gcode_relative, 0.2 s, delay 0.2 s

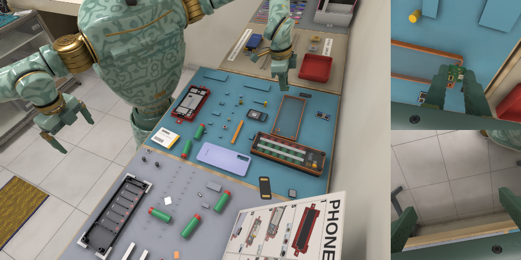R 342 -358 100, 0 1 -100, -50 87 1, 110. L 564 319 63, 22 16 -96, -52 86 3, 22. Base. Camera 926 -267 610, -56 31 -77, 57 81 -9

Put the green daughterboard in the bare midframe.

T2 G91 G1 X-32.7 Y-36.3 Z0.0 A-0.3 B0.8 C-0.6 S20.0
